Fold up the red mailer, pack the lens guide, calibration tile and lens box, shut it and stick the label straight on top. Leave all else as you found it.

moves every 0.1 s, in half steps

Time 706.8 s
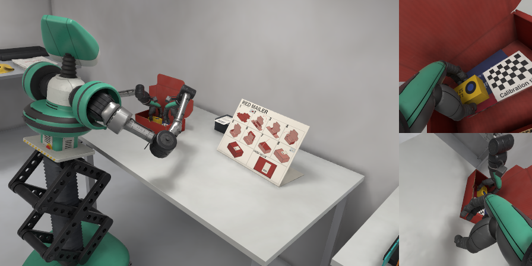C525 R473679667500600500435500576040t515519624i524574625m506574625r490540566l478539560e470666579 L446704734501600500437501423039t515482624i524428625m506428626r489457556l478458551e344669712

L498504499
L498508499
L498508499
L498510499499500502500
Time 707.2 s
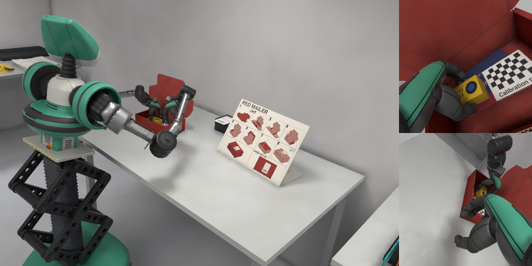C525 R473679667500600500435500576040t515519624i524574625m506574625r490540566l478539560e470666579 L446705733502600501437501423039t515482624i524428625m506428625r489457556l478458551e344669712

L500498500500500500500
hold
hold
L500500500
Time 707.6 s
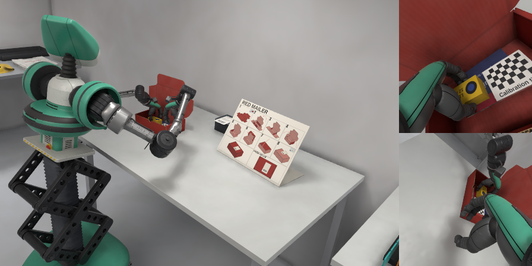C525 R473679667500600500435500576040t515519624i524574625m506574625r490540566l478539560e470666579 L446705734501600501437501423039t515482624i524428625m506428625r489457556l478458551e344669712

hold
hold
L500500500499500502500t501481496i499508498m500509497
Lt500494499i500502499m500503499
Lt500501500i500499500m500499500
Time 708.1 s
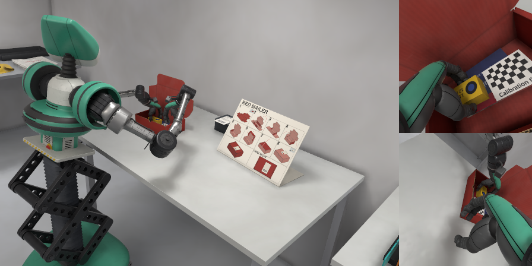C525 R473679667500600500435500576040t515519624i524574625m506574625r490540566l478539560e470666579 L446705733501600500437501423041t515483624i524427625m506427625r489457556l478458551e345669712

Lt500501500i500499500m500499500
Lt500501500i500498500m500498500
Lt500501500i500498500m500498500
Lt500505500i500494500m500493500r500501502l500501501
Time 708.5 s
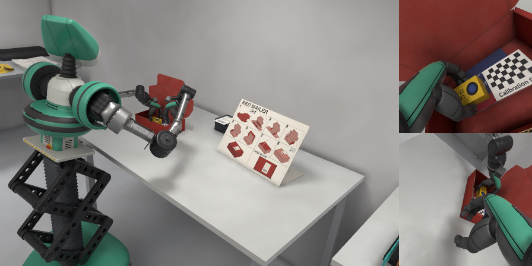C525 R473679667500600500435500576040t515519624i524574625m506574625r490540566l478539560e470666579 L446705733501600500437501423045t515485624i524425625m506425625r489457556l478458551e345669712

Lt500506500i500492500m500492500r500501504l500501504
Lt500504500l500501503
Lt500501500r500501506l501501505
Ll501500503
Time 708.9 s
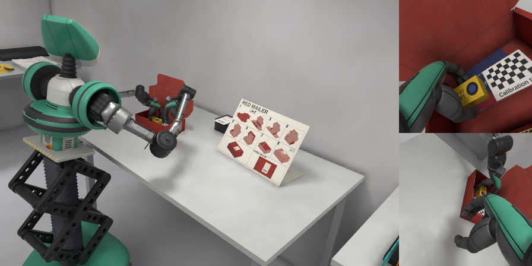C525 R473679667500600500435500576040t515519624i524574625m506574625r490540566l478539560e470666579 L446705733501600500437501423058t515490624i524418625m506417626r490459561l478460555e345669712

Lr500501505l500499503
Lr500500502l500500502
Lr500500502
hold
L500496500
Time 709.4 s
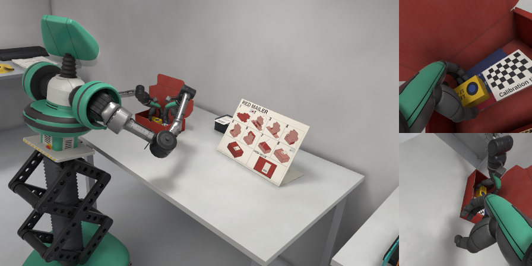C525 R473679667500600500435500576040t515519624i524574625m506574625r490540566l478539560e470666579 L446705734501600500437501423058t515490624i524417625m506417626r490460566l478460558e345669712

L500488500l501501501
L500478500
L500466500
L502460494
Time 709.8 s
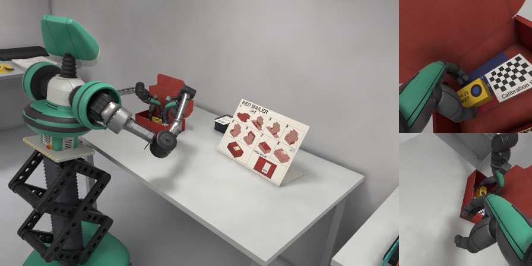C525 R473679667500600500435500576040t515519624i524574625m506574625r490540566l478539560e470666579 L446700734501600500437501423058t515490624i524417625m506417626r490460566l479461559e345668712

L508468479
L514484463499500502500
L519498450
L519504442500502503500
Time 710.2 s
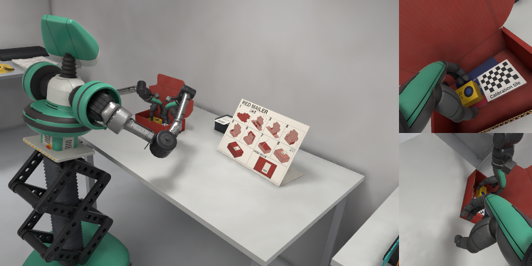C525 R473679667500600500435500576040t515519624i524574625m506574625r490540566l478539560e470666579 L449697725500600500437500423058t515490624i524417625m506417626r490460566l479461559e349667711

L512506449
L499504460
L489502470
L483500476
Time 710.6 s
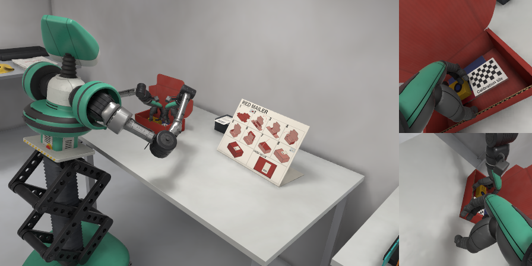C525 R473679667500600500435500576040t515519624i524574625m506574625r490540566l478539560e470666579 L449698717499600500436500423057t515489624i524417625m506417626r490460566l479461559e350669709

L482500477
L482500477t500501500e487502505
L480500476
L480500476
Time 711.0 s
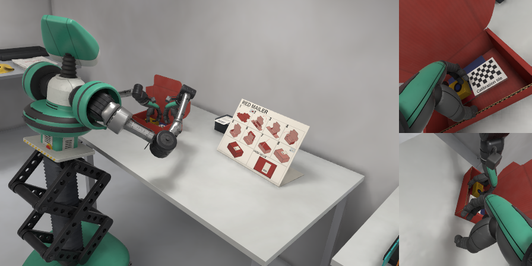C525 R473679667500600500435500576040t515519624i524574625m506574625r490540566l478539560e470666579 L445698713500600500436500423056t515488624i524417625m506417626r490460566l479461559e347670710

L482500477t500502500
L482500480
L486500482t500503500
L489500487
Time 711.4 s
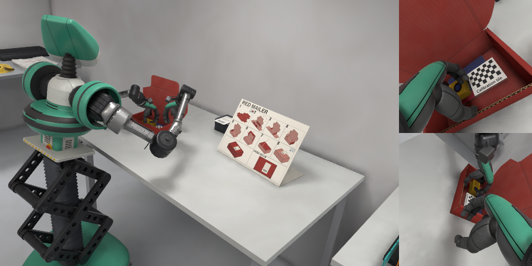C525 R473679667500600500435500576040t515519624i524574625m506574625r490540566l478539560e470666579 L441698709499600500436500423056t515488624i524417625m506417626r490460566l479461559e345672710

hold
Lt500503500
hold
hold
R494502515506496495500t500503500i500497500m500497500 L502490501t500498500i500504501m500504500
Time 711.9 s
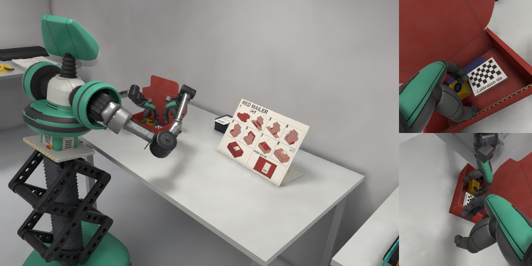C525 R473679667500600500435500576040t515519624i524574625m506574625r490540566l478539560e470666579 L441698708499600500436499423057t515489624i524417625m506417626r490460566l479461559e345672710

R487506532511494488500t500506499m500497499r500500499 L503478502t500491500i500509501m500509500
R478512551517490483500t500502500i500498500m500498500 L503456510t500497500i500501500m500501500
R474516567522486479500t500506499i500497499m500497499 L501436513t501484498i499507499m500507498r500500498l500500499
R472516573525484476500t501513498i499493499m500494499r500500497l501501498 L491416516502502497500t500498500i500505500m500505500r501500500l500500501
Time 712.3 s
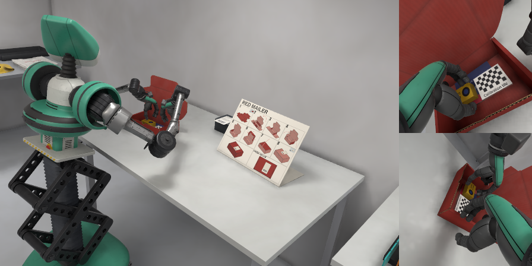C525 R469682680513598514429499570030t515525624i524570625m506570624r490540566l478539560e468668584 L441688710500600500436500423038t516478624i523425625m506425625r490460565l479461559e347669711

R473516572526484474500t500499500i500501500m500501500r500500501l501500500 L482404519505506494500t500497500i500505500m500505500l500500501e494464525
R478512558522486479500i500503501m500503501r500500501 L472400522511512488500t500498500m500501500r500500501
R482508542518490486500l500500501 L466400523516518484500t501482496i499508498m500507498r499500498l500500498
R491504523 L464402526518520481500t500498500i500502500m500501500r499500500l500500499
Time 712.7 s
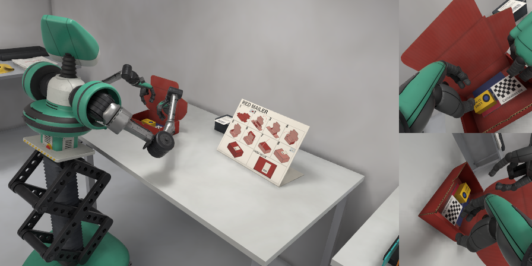C525 R465684691524593529423500563033t515523624i523571626m506571625r490540566l479539560e466671589 L436667715510599509429513430023t516469623i523432624m506431624r490460565l478461559e343663716

Rt500499501 L464402526520520480500t499505501i500499500
L470404525520518480500i501496501r500500501l501500501
L481410526517512483500
L516422529511500488500e513462512
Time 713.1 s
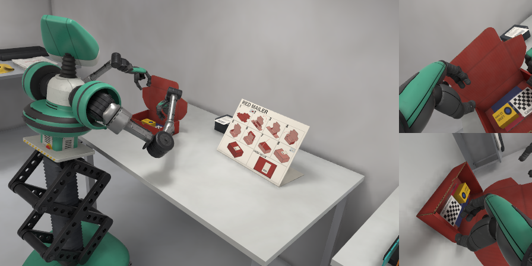C525 R465684692524593529423500563034t515522625i523571626m506571625r490540566l479539560e466672590 L432647722524595519426531441034t515477624i524429625m506429625r490460566l479461560e334658721

L552436530506486495500
L578444532503476500500
L585450529500472500500
L571460521501476498500
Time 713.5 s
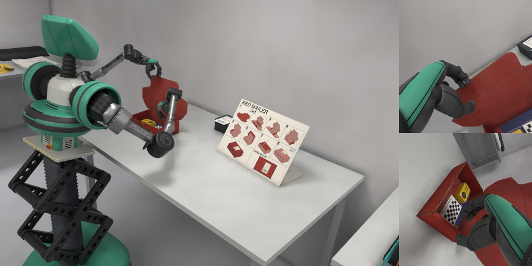C525 R465685692524593529423500563034t515523625i523571626m506571625r490540566l479539560e466672590 L447636728522595524436532430034t515478624i524429625m506429625r490460566l479461560e350647719

L548472515501484498500
L524486508501490498500
R497498500
hold
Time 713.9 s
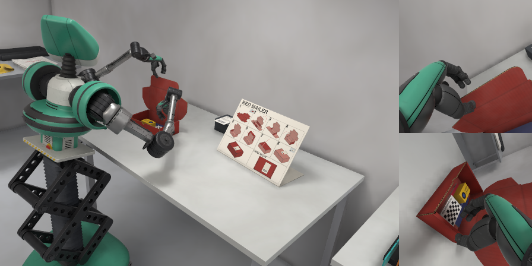C525 R465685692524593529423500563034t515523625i523571626m506571625r490540566l479539560e466672590 L452633729521594526441533427034t515478624i524429625m506429625r490460566l479461560e358642717

hold
hold
L500500500
R500506500 L500502503
R500518500 L500508503
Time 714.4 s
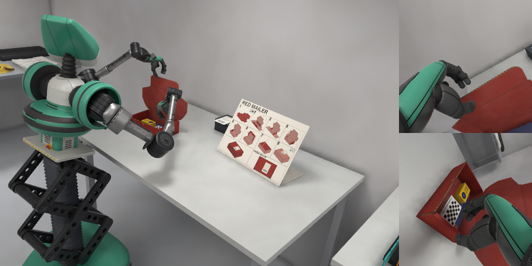C525 R465685692524593529423500563034t515523625i523571626m506571625r490540566l479539560e466672589 L452633730521594526441534427034t515478624i524429625m506429625r490460566l479461560e357643717

R499532502 L501520506
R499542502501500498500 L504530508
R500548500 L505534511
R501548498 L505536511
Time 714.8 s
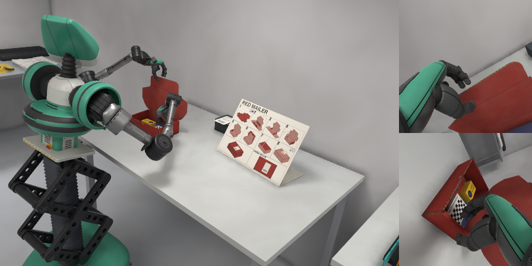C525 R465693692524592529423500563034t515523625i523571626m506571625r490540566l479539560e464674587 L453639731521594526441533427034t515478624i524429625m506429625r490460566l479461560e356646717

R500540500 L504532508501502498500
R500530500 L501524506
R500516500 L500512503
R500506500 L500504500
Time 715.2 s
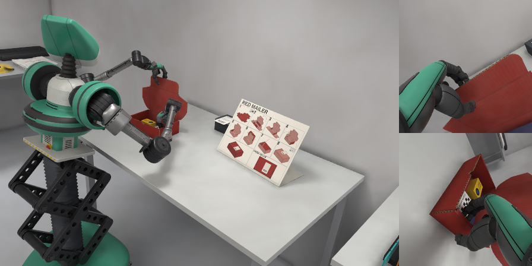C525 R465700692524592529423500563034t515523625i523571626m506571625r490540566l479539560e463676586 L453644733522594527440534427034t515478624i524429625m506429625r490460566l479461560e354649717

hold
R498500499 L500500500
hold
Rt500506500i500494500m500495500 Lt500494500i500505500m500504500
hold
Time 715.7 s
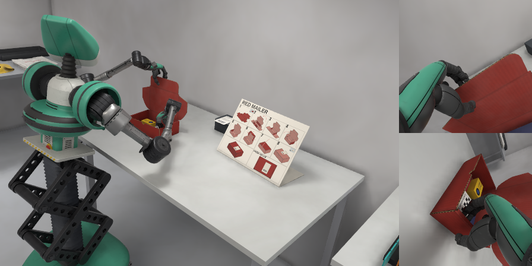C525 R465700692524592529423500563032t515524625i523570626m506570625r490540566l479539560e462676586 L453644733522594527440534427032t515476624i524430626m506429625r490460566l479461560e354649717

Rt500506500i500494500m500495500 Li500506500m500504500
Rt500505500i500494500m500495500 Lt500496500i500506500m500504500
Rt500505500i500494500m500495500 Lt500496500i500506500m500504500
Rt500505500i500494500m500495500 Lt500496500i500506500m500504500
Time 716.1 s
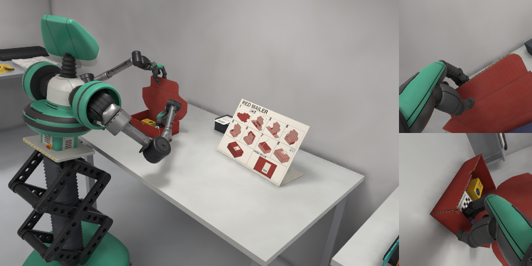C525 R465700692524592529423500563018t515530625i524563626m506564625r490540566l479539560e462676586 L453644733522594527440534427020t515471624i524437626m506434625r490460566l479461560e354649717

Rt500505500i500494500m500495500 Lt500496500i500506500m500504500
Rt500505500i500494500m500495500 Lt500496500i500506500m500504500
Rt500506500i500493500m500495500 Lt500496500i500506500m500505500
Rt500501499i500499499m500495500 Lt500496500i500507499m500505500
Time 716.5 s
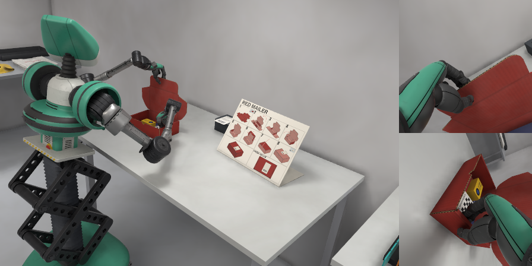C525 R465700692524592529423500563008t515535625i524557627m506558625r490540566l479539560e463676586 L453644733522594527440534427009t515466624i524443626m506439625r490460566l479461560e354649717

Rt500509497i499493497m500497498 Lt500495500m500505500
Rt502523491i497487495m499491495r500500498l500500498 Lt500495500i499502500m500505500
Rt504535483i496481492m499486491r500500497 Lt500500499i499501500m500505500
Rt505538480i495480491m499484491r500500497l501500497 Lt500499499i499502499m500502500
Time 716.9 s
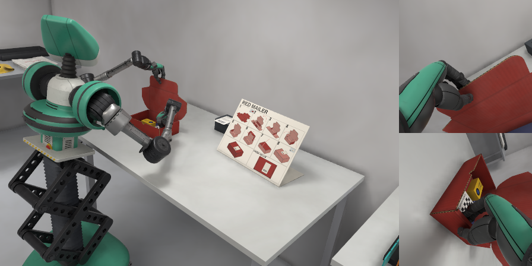C525 R465700692524592530423500563004t516537625i526555626m507556625r490540564l479539558e462676586 L453644733522594527440534427002t515463625i524446626m506446626r490460566l479461560e354649717

Ri493479490m498484491r500500497 Lt501485495i498509497m499505497r500500499l500500499
Rr500500497l501501497 Lt503470488i496514494m499510494r500500497l500500497
Rr500500497 Lt505462480i495519491m499515490
Rr500500497l500500498 Li495520490r500500497l501499497
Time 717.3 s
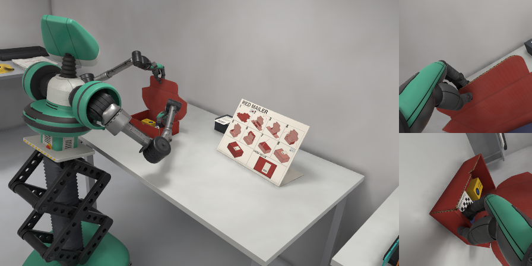C525 R465700692524592530423500564003t517537624i526555626m510556624r490540560l479540555e462676586 L454644733521594526440534427000t515460624i523447626m506447625r490460564l479461557e355649717

Rr500501497l500500498 Lt505465481i495521490m499516490r500500497l501499497
hold
Li495520490r500500497l500500498
Rt504537480r499501498l500501498
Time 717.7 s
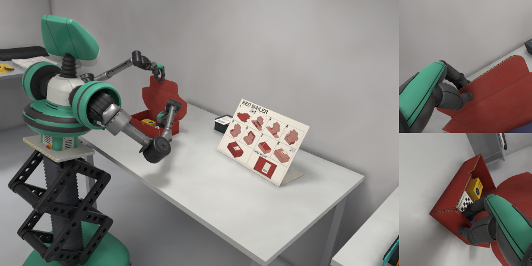C525 R465700692524592529423500563003t517537624i526555626m509556624r490541558l479540553e462676586 L453644733521594526441534427000t515460624i525448626m506447625r490460560l479460554e354649717

Lr500499497l500500498
R500502500 L497500498504500498500
R500506500t505537480r500502499l500501499 L495500496509500494500
L491502491515500489500r500499498l500499499
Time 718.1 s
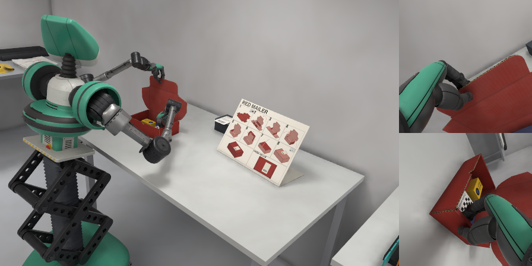C525 R465700692524592530423500563003t517537624i526555626m509556624r490542556l478541551e462676586 L453644732524592530442538428000t515460624i524448626m506447625r490459558l479460552e354650717

L489506487523500482500e466522510
R500506500 L488508486526500477500
L486510485528500478500t504465481r500498499l500499499
L486514485528500478500
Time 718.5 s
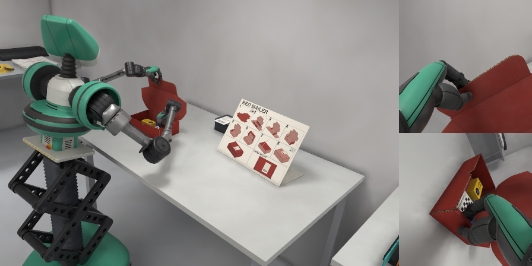C525 R465700692524592530423500563003t517537624i526555626m509556624r490543556l478542550e462677586 L451645729538580546449560438000t515460624i524448626m506447625r490457556l478458551e347655719

L486516485531500478500
L486520485531500478500
L488524486529500477500
L487530488528500478500e465526497
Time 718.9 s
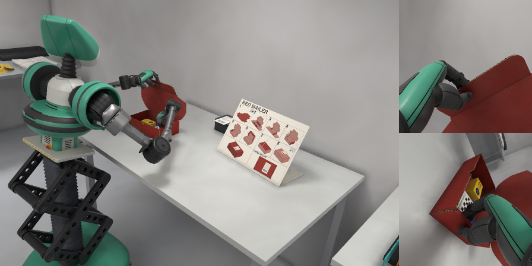C525 R465700692524592530423500563003t517537624i526555626m509556624r490543556l478542550e462677586 L448647726550561561462579452000t515459624i524447626m506447625r490457556l478458551e339662718

L487536488530500479500e467526494
L490544490530500479500e471528492
L492552494528500478500t503468483i493522490e477530488
L496556499527498480500e483530486
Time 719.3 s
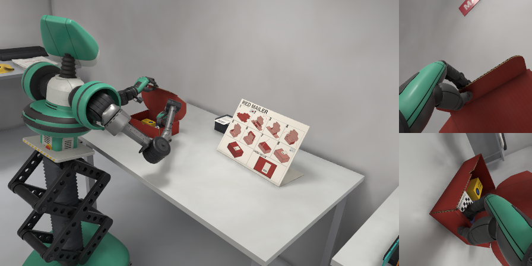C525 R465700692524592530423500564003t516537624i526555626m509556624r490543556l478542550e462677586 L445652723559538571477593470000t516458624i525447626m506446625r490457556l478458551e334667717

L500556503527498480500e489526485
Rt506537480 L502550504524500483500
L500542503518500488500t503466481
L502532504509500494500
